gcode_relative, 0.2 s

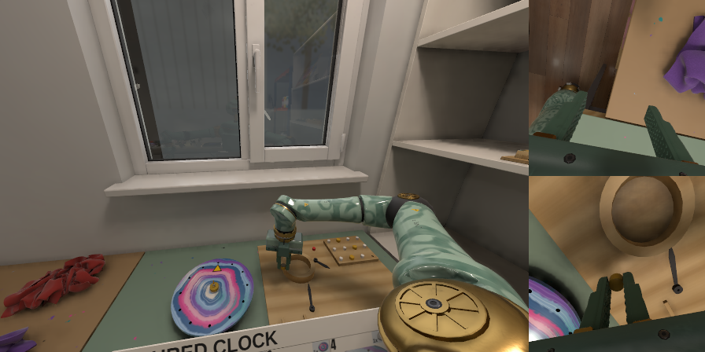R 410 -449 91, 0 -1 -100, -85 -53 0, 16. L 585 305 182, 0 1 -100, 78 -63 -1, 70. Base. Camera 161 -70 575, 62 -70 -35, -75 -66 0

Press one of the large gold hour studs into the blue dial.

T1 G91 G1 X27.8 Y43.5 Z-1.7 A0.0 B0.0 C0.0 S9.2
